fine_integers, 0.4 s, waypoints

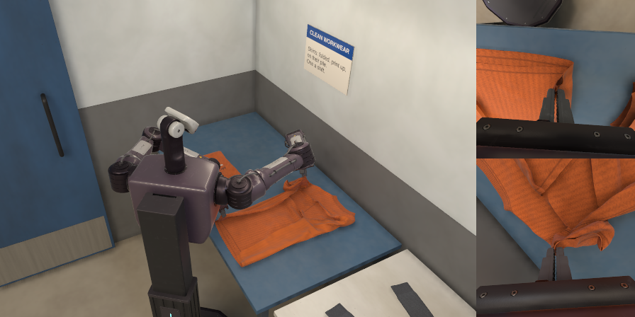R 655 -434 940, 31 -18 -93, -23 94 -25, 3. L 359 -83 872, 12 -17 -98, 80 60 0, 4. Base. Camera -1034 -473 2237, 79 18 -58, 21 -98 -1
65533,-43431,94032,-3906,28069,-3186,251,35945,-8269,87211,13237,26420,-1442,351,0,0,0

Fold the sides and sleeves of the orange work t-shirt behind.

61914,-46273,93828,-4330,28749,-2991,500,34337,-9432,86920,13231,26430,-1436,575,0,3,-1
